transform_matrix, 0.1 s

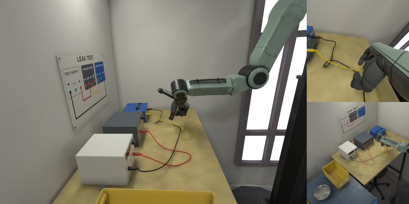R 578 -52 66, 28 -14 -95, -46 -89 0, 15, tips 22 32 129, 23 80 131, 8 52 89, -13 48 79. Camera 567 820 457, 14 -94 -32, -99 -13 -5
matrix: 0.843 -0.460 0.281 0.578 -0.437 -0.888 -0.143 -0.052 0.315 -0.002 -0.949 0.066; gripper: 0.015; thumb: 0.022 0.032 0.129; index: 0.023 0.080 0.131; middle: 0.008 0.052 0.089; ring: -0.013 0.048 0.079

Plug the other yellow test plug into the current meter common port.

matrix: 0.762 -0.593 0.260 0.540 -0.561 -0.805 -0.192 -0.023 0.323 0.000 -0.946 0.057; index: 0.023 0.081 0.130
